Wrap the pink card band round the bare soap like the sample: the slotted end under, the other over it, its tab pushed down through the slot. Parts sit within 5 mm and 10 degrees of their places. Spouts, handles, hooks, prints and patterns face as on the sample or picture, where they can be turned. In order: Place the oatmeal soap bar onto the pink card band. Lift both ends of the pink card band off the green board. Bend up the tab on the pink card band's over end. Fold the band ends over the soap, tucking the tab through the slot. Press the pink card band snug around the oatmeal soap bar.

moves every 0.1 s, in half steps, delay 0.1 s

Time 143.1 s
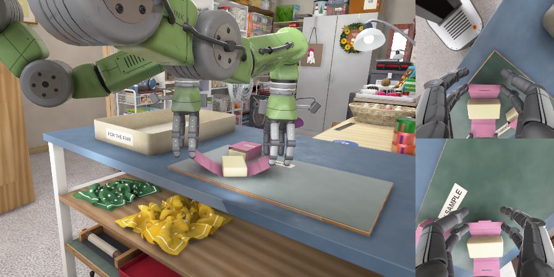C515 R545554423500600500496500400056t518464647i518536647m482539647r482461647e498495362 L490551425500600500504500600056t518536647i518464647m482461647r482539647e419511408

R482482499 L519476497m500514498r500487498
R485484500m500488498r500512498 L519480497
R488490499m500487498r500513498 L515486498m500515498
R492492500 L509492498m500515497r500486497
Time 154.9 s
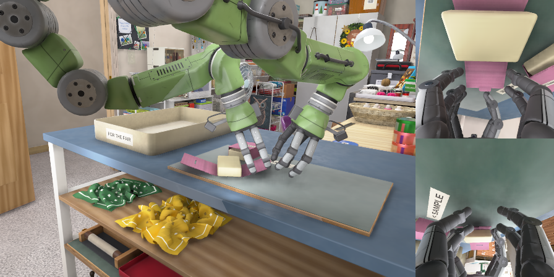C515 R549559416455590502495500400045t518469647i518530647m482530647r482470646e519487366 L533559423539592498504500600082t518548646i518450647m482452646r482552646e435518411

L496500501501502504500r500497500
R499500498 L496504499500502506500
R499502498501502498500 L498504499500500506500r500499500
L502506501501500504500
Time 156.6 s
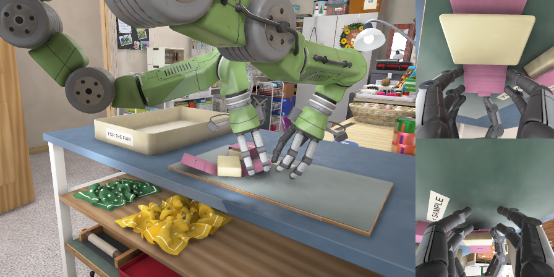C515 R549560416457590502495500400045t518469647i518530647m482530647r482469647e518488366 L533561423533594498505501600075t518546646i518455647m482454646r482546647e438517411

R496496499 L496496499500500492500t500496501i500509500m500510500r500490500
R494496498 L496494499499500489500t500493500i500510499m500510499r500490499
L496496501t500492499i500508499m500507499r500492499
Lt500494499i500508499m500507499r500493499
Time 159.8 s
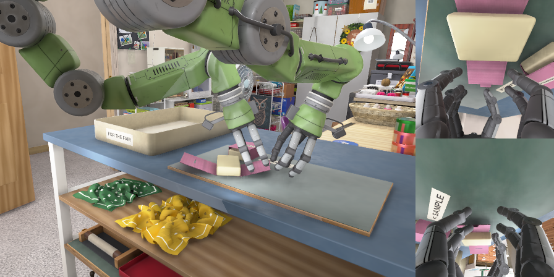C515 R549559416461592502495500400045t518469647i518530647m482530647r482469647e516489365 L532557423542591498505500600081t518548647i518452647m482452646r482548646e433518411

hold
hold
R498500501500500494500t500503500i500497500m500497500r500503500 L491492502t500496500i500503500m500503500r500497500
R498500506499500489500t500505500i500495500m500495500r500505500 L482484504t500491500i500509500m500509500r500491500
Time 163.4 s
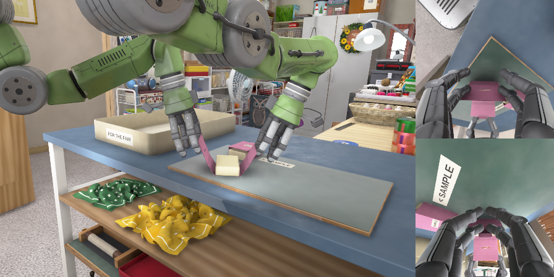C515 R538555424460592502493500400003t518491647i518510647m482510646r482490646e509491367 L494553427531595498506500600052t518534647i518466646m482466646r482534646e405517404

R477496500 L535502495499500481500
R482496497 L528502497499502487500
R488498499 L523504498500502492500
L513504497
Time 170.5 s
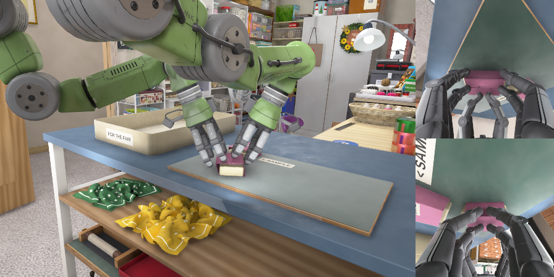C515 R524557425458591503493500400004t518490647i518510646m482510646r482490647e501496364 L508557426542591497507500600052t518534647i518466646m482466646r482534647e410520406

Rr500499499 L513494497
R501498498t501500500 L511494499
R501496498 L511496499
R501498498 L511498499
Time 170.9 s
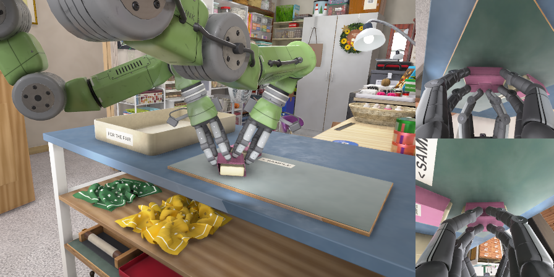C515 R525557425458591503493500400004t519490647i518510646m482510646r482490646e502496364 L511557426542591497507500600052t519534647i518466646m482466646r482534647e413520407

Ri500501500 L507500498
L507498498
L504500499
R494502498t499500500i500501501 L502502499
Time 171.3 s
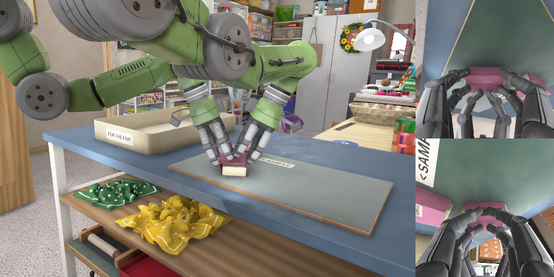C515 R526557425458591503493500400003t519490647i518509646m482510646r482490646e502495364 L512557426542591497507500600052t519534647i518466646m482466646r482534647e415520407

R494506498 Lt499500500
L501502498
Ri500502501 Lr500500499
R496502499t499499500i500502501
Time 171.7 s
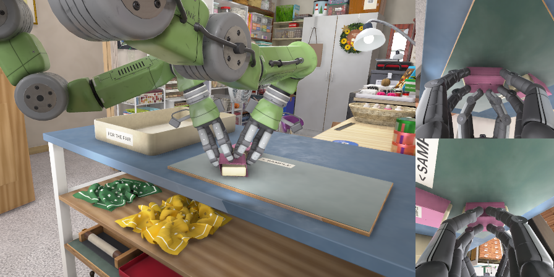C515 R526557425458591503493500400003t519491647i518509646m482510646r482490646e502496364 L512557426542591497507500600052t518534646i518466646m482466646r482533647e414520407

Rm500499500 Lm500501500r500501500
Ri500502501 L500500500
Rm500500501r500500501 Li500500501
hold
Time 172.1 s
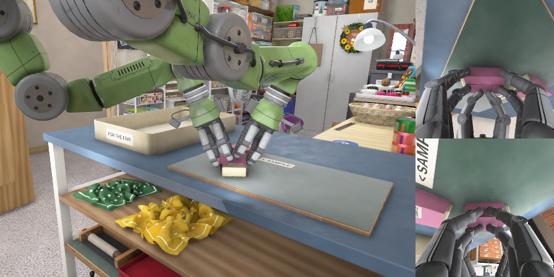C515 R526557425458591503493500400004t518490646i518510647m482509646r482490646e502496364 L512557426542591497507500600052t518534646i518466646m482466646r482534646e414520407

Rr500500501
hold
Rm500502501 Lm500499501
Lt500500501
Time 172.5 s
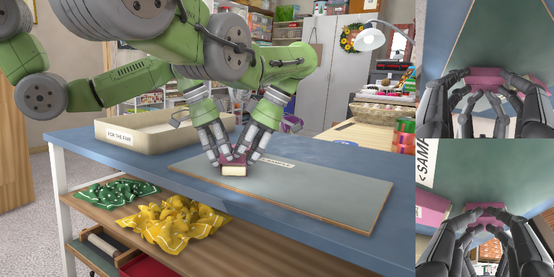C515 R526557425458591503493500400004t518490646i518510647m482509647r482491647e502496364 L512557426542591497507500600052t518534646i518466647m482467646r482534646e414520407

Lr500501501
Rt500499501 Lt501500500i500500499
Rr500499500 Lr500499500
R500496500t500493500i500507500m500508500r500493500 L498496499t500505500i500494499m500495500r500505500
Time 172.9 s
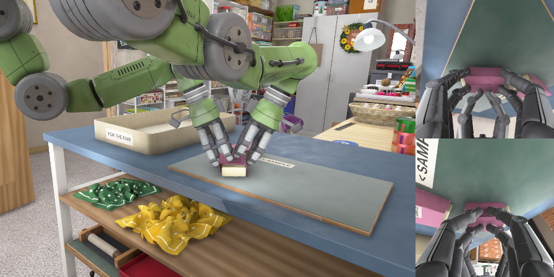C515 R526557425458591503493500400005t518490647i518510647m482509647r482490647e502496364 L512557426542591497507500600052t519534647i518466647m482466647r482535647e414520407

R504486499t500486500i500514500m500516500r500485500 L492490500t500512500i500487500m500488500r500512500
R515474498501500498500t500481500i500519500m500519500r500483500 L482478499499498502500t500520499i500480499m500484499r500517499
R524466496500500494500t500484500i500517500m500517500r500483500 L471468499500498506500t500515499i500485500m500485499r500514500
R530460496498500491500t500485500i500516500m500516500r500483500 L467460500502500509500t500507500i500492500m500491500
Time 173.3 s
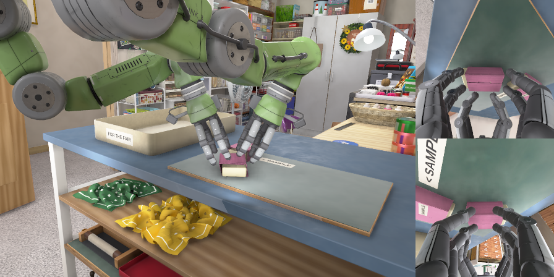C515 R528554425459591503493500400036t518473647i518525647m482525647r482476647e503494364 L510554426541591497507501600082t519550647i518451646m482453647r482547647e413520407

R532456496499500487500t500486500i500516500m500516500r500483500 L465458501501502511500m500496500
R532458496500500485500t500484500i500517500m500517500r500482500 L467460502500500515500
R530464496499500487500t500485500i500516500m500516500r500484500 L468464502500500515500
R528468497499500487500i500511499m500511499 L471468501501500513500
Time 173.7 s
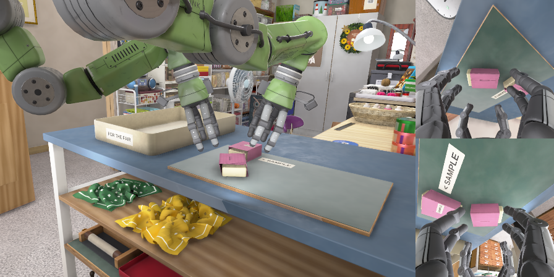C515 R535545424467595503493500400075t518454647i518545647m482545647r482455647e504490365 L502546426533594497507500600090t519553647i518447646m482447647r482553647e413517407

R526468496499500487500 L473468501501500513500
R522470495499500487500 L475470502500500515500
R519472497499500487500 L475474502500500515500
R515478498499500489500 L482480499501500511500
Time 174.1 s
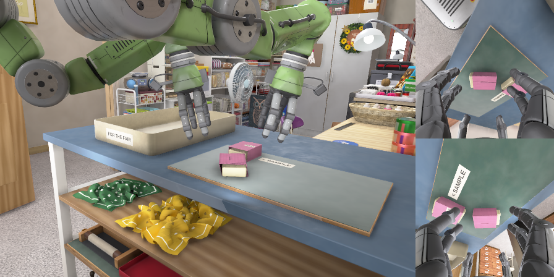C515 R542539424476597502493500400090t518447647i518553646m482553646r482448647e505486365 L496539427524597498507501600090t519553647i518447646m482447647r482553647e415513407

hold
R501498498
L498498499
L498498499
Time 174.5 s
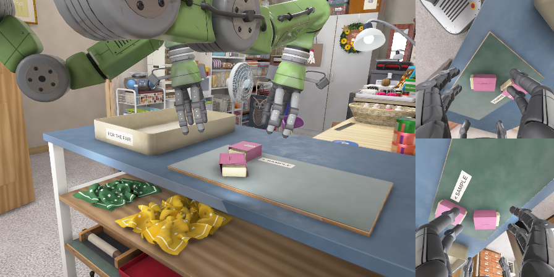C515 R543537424480598502493500400090t518447647i518553646m482553646r482448647e505485365 L495538427521598498507501600090t519553647i518447646m482447647r482553647e416511408

hold
R492500498t500495499i500505500m500505500r500495499 L492500498
R482506499499500496500 L482498499
R467512500500500492500t500496500r500495500 L473498501
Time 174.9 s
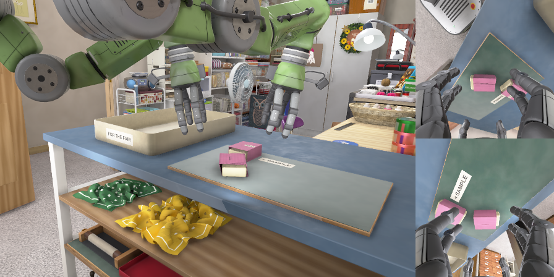C515 R542537424480598502493500400095t518445647i518555646m482555646r482446647e505485365 L494538427521598498507501600090t519553647i518447646m482447647r482553647e415511407

R451518499499500489500 L469498500
R440524499499500487500 L469498498
R438530498500500485500 L471500501
R442534499498500485500 L479500501
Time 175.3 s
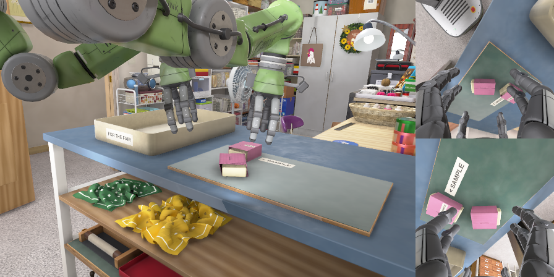C515 R530543424490600501493500400100t518442647i518558646m482558646r482442647e493493360 L487537427521598498507501600090t519553647i518447646m482447647r482553647e409510405

R446538500498500485500 L490500499
R452544500499498487500
R461550500500498492500
R473552499
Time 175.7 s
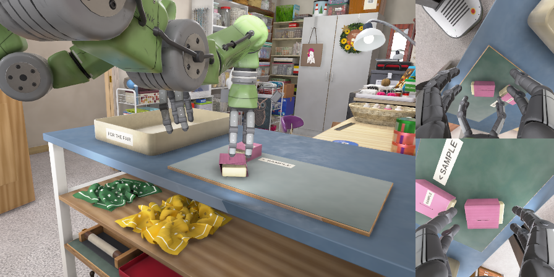C515 R521551424499600500494500400100t518442647i518558646m482558646r482442647e487499357 L485537428521598498507501600090t519553647i518447646m482447647r482553647e408510405

R484550498
R494540498 L499498498
R498528499
R498516499
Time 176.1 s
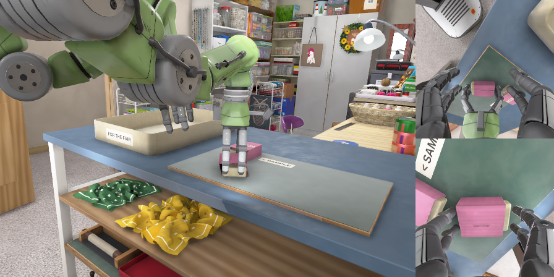C515 R519561424500600500494500400100t518442647i518558646m482558646r482442647e484504355 L485537428521598498507501600090t519553647i518447646m482447647r482553647e408510405

R499506502
R500500506
R500500506
R498498506
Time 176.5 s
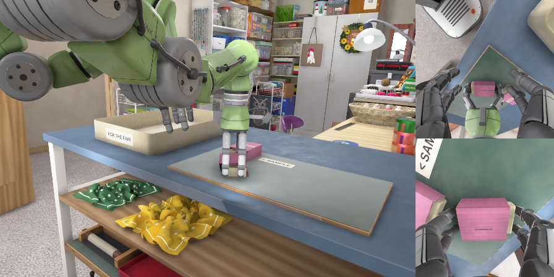C515 R519563425500600500494500400100t518442647i518558646m482558646r482442647e485505356 L485537428521598498507501600090t519553647i518447646m482447647r482553647e408510405

R498498506
hold
hold
hold
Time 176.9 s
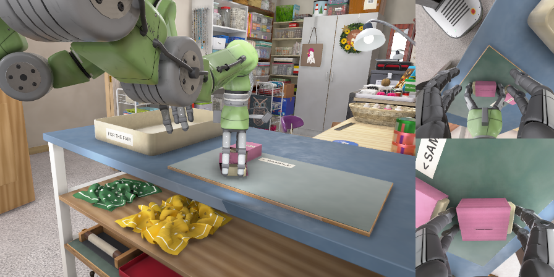C515 R519563426500600500494500400100t518442647i518558646m482558646r482442647e485504357 L485537428521598498507501600090t519553647i518447646m482447647r482553647e408510405

R501492496507500498500
R502486494513500497500
R500482492515502500500
R500482492513502499500
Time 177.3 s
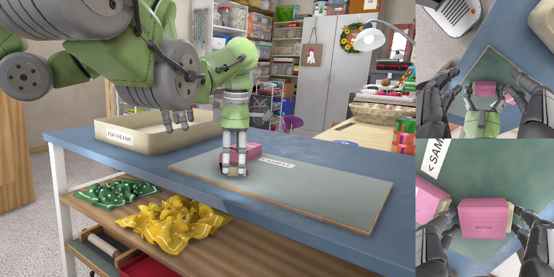C515 R519560426501600508493508401100t518442647i518558646m482558646r482442647e483506353 L485537428521598498507501600090t519553647i518447646m482447647r482553647e408510405

R500490494508500500500
R499498498
hold
hold
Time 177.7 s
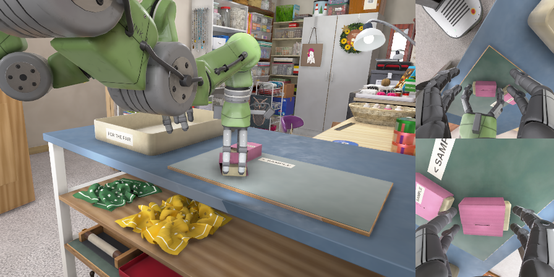C515 R519559425500599511493511401100t518442647i518558646m482558646r482442647e483507351 L485537427521598498507501600090t519553647i518447646m482447647r482553647e408510405

Rt500504500i500496500m500496500r500502500
Rt500506500i500494500m500494500r500505500
hold
Rt500501500i500499500m500499500r500501500
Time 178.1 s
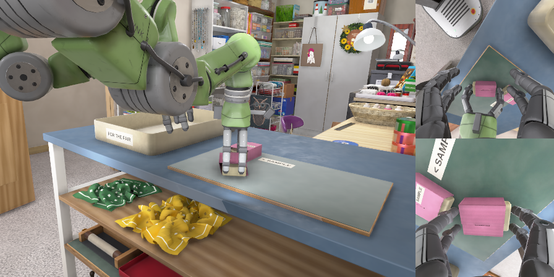C515 R519559425500599511493511401092t518447647i518554646m482554646r482445647e483507351 L485537428521598498507501600090t519553647i518447646m482447647r482553647e408510405

Ri500496501m500496501r500503500
hold
Rt500501500i500495500m500495500r500503500
Rt500502500i500496500m500496500r500503500
Ri500496500r500504500
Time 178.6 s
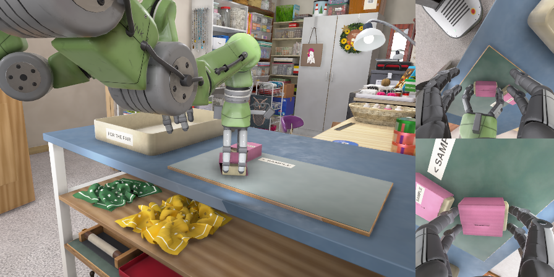C515 R519559425500599511493511401087t518447647i518550647m482549647r482447647e483507351 L485537428521598498507501600090t519553647i518447646m482447647r482553647e408510405

Rt500503500m500497500
Rt500502500
Ri500499500m500499500r500501500
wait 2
Rt500499500i500501500m500501500
Rt500498500i500503500m500503500r500498500
Rt500497500i500506500m500506500r500496500
Rt500497500i500507500m500507500r500496500
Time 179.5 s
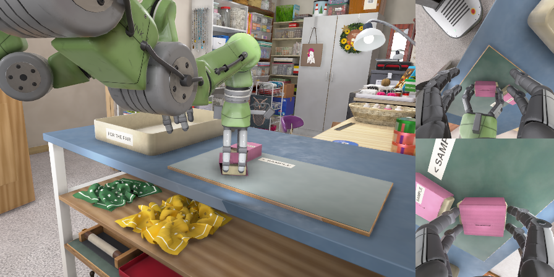C515 R519559425500599511493511401085t518448647i518549647m482549647r482449646e483507351 L485537428521598498507501600090t519553647i518447646m482447647r482553647e408510405

Rm500505500
hold
Rt500499500
hold
R499496498
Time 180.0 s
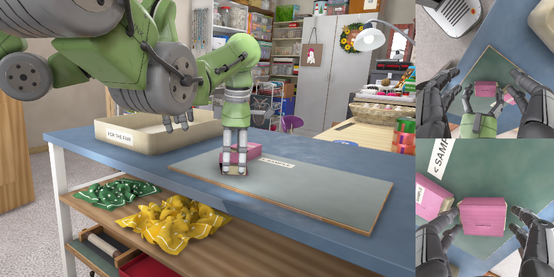C515 R519559425500599511493511401095t518445647i518556647m482555647r482445646e483507351 L485537428521598498507501600090t519553647i518447646m482447647r482553647e408510405

R499492498
R502482499496500499500
R506470500490498499500
R506470502487498501500
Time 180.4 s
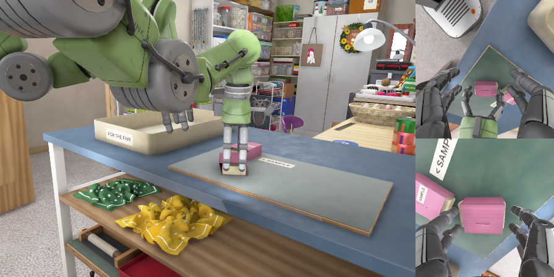C515 R520557425501600509494509401095t518445647i518556647m482555647r482445646e483506351 L485537427521598498507501600090t519553647i518447646m482447647r482553647e408510405

hold
R501496498
hold
hold
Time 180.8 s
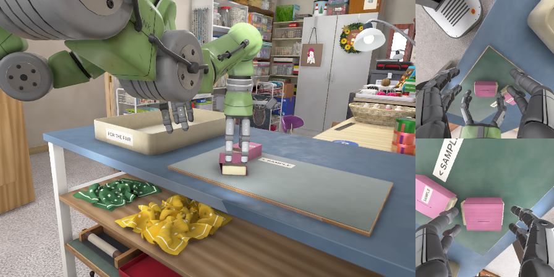C515 R520554425500600504494504400095t518445647i518556647m482555647r482445646e485503355 L485537428521598498507501600090t519553647i518447646m482447647r482553647e408510405

hold
hold
hold
R501500498
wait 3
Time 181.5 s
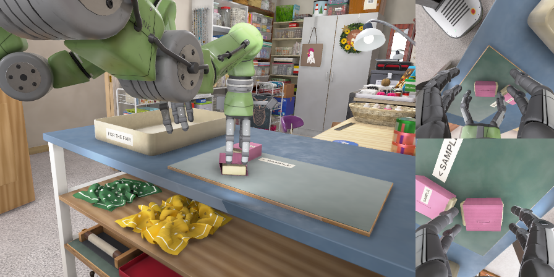C515 R521554425500600504494504400095t518445647i518556647m482555647r482445646e485503355 L485537428521598498507501600090t519553647i518447646m482447647r482553647e408510405

R511496499499500502500t500506500i500495500m500495500r500506500 L502506499501500498500t500492500i500506500m500505500r500495500
R527494499497500503500t500512500i500490500m500489500r500512500 L506514500t500487500i500512500m500511500r500490500
R544494499497500503500t500511500i500489500m500489500r500512500 L513522499501498496500t500488500i500512500m500512500r500489500
R554500498499500504500t500507500i500489500m500488500r500512500 L516530500500498494500i500512500m500512500r500489500
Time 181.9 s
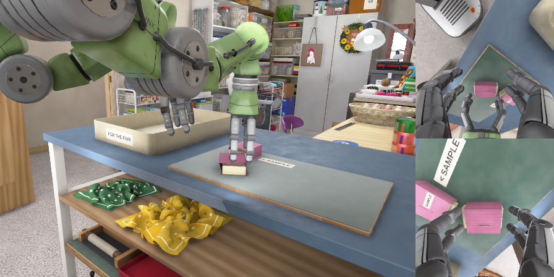C515 R524553425498600503494503400080t518453647i518549647m482548647r482453646e487501356 L486539428522598498507500600073t519543647i518454646m482454647r482546647e408511405

R554506498498500506500t500504500i500488500m500488500r500510500 L523540498500500492500i500505500m500505500r500495500
R546512498497500505500t500503500i500495500m500495500r500505500 L530548497500500492500t500498500i500505500m500505500r500495500
R530522497t500505500i500495500m500495500r500504500 L538554498499500489500t500496500i500504500m500504500r500495500
R515530500498500499500i500497500 L540556496499500489500t500498500r500496500
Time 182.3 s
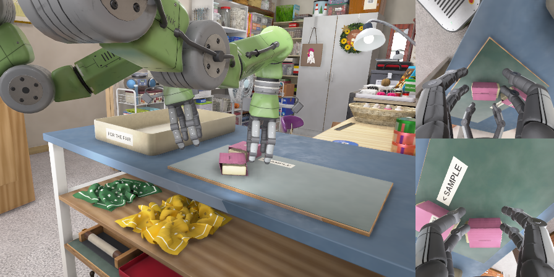C515 R535556425494600501494501400064t518459647i518539647m482538647r482463646e494499361 L493549428527596498506500600060t519539647i518463647m482462647r482538647e408516405

R502532499t500505500i500497500 L538550496501500490500t500494499i500509499m500509499r500491499
R494528498t500503499i500496499m500496499r500504499 L534540497501500490500t500498500i500502500m500502500r500497500
R488520499i500496499m500495499r500505499 L528526497501500490500i500499500m500499500r500501500
R488508499t500501500i500499500m500501500r500500501 L519512497500500492500
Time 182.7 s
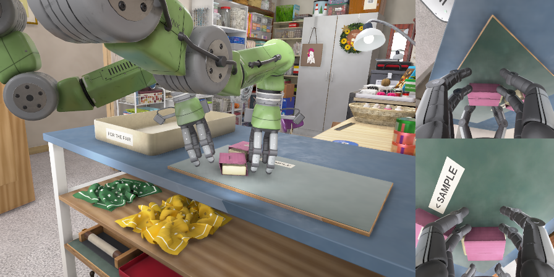C515 R535563425495600500494500400053t518464646i518534646m482533646r482467646e495501362 L502560427534594498506500600051t519534647i518467646m482467647r482533647e410521406

R490502499m500502501r500498501 L513504497500500494500
L509500498499500496500
R496498499i500501500m500501500
hold
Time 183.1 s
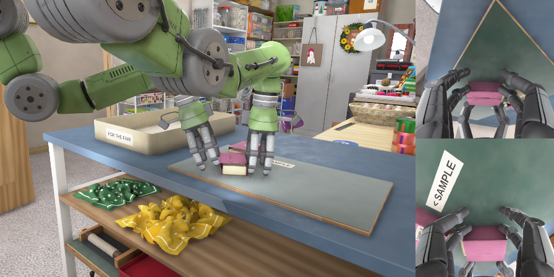C515 R534563425495600500494500400054t518465647i518534647m482535647r482466647e494501361 L504560427537593497506501600053t519535647i518466646m482466647r482535647e410521406

Lm500499500
hold
Rr500498500 Lr500501500
Rm500501500 L502498499m500499500
L504498499
Lm500498500
Rr500498500 L504498499
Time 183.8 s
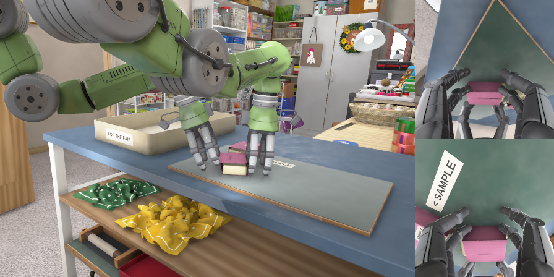C515 R534563425495600500494500400054t518465647i518535647m482534647r482466647e494501361 L504560427537593497506501600053t519535647i518466646m482466646r482535647e410521406

R494498498 L504498499
L504498499
Rm500502500r500498500 Lm500499501r500501500
hold
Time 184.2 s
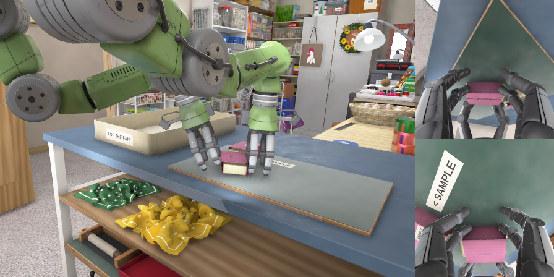C515 R534563425495600500494500400054t518465647i518535647m482534647r482465647e494501361 L505560427537593497506501600053t519535647i518466646m482465646r482535646e410521406

hold
R494500498r500497500 L496498499t500506499i500494500m500493500r500507500
R496500499500500500500 L492496500t500507500i500492500m500490500r500511500
L490494499m500489500r500512500
L492494500
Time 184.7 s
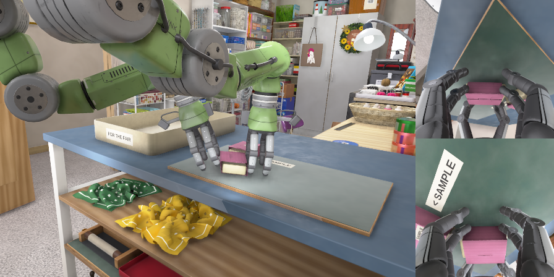C515 R534563425495600500494500400054t518465647i518535647m482535647r482464647e494501361 L504560427537593497506501600062t519539646i518461646m482460647r482540646e410521406

Rm500500501r500499500 L496494499m500500499r500504500
Rm500499500r500501500 L501496498m500503500r500498500
Rr500502500 L505498497r500496500
L509500498m500502500
